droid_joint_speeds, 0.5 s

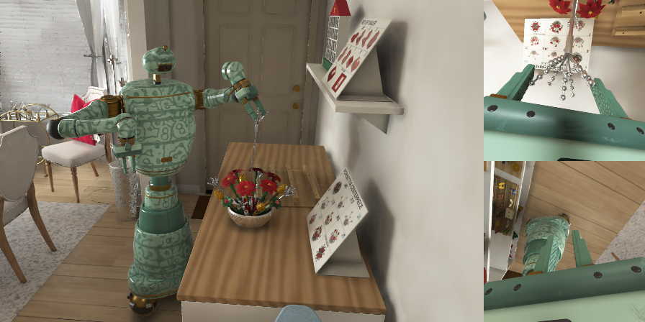R joints 85 57 -77 123 127 -118 -80, 393 -242 1046, 0 1 -100, 7 -100 -1, 25. L joints 109 21 -69 62 100 -132 -64, 655 247 1306, 51 34 -79, -62 78 -6, 89. Torso joints 374. Base. Camera 2014 -561 1691, -82 44 -35, 47 88 2

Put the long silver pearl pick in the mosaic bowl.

[0.00, 0.00, 0.00, 0.00, 0.00, 0.00, 0.00, 0.78, -0.26, -0.08, -0.19, 0.11, -0.22, 0.08, 0.26, 0.22, 0.000, 0.000, 0.000, 0.000]
